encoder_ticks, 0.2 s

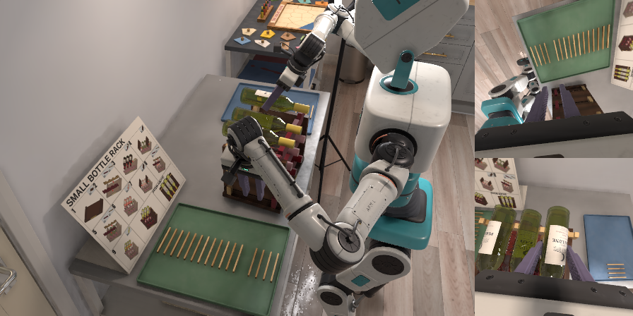R joints 109 26 -84 116 -97 96 90, 454 -65 289, 47 -2 -88, -3 -100 1, 57. L joints 95 79 -69 109 113 -106 -55, 366 347 277, 0 -26 -97, 100 -3 0, 30. Torso joints 364. Base. Camera 132 1050 1060, 28 -69 -67, -93 -36 -1
3291,2344,1088,3366,948,3140,3075,57,3128,2950,1262,3291,3335,846,1424,30,364,0,0,2048

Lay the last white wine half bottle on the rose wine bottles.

3288,2344,1082,3371,943,3135,3081,47,3129,2950,1263,3291,3336,845,1424,30,364,0,0,2048
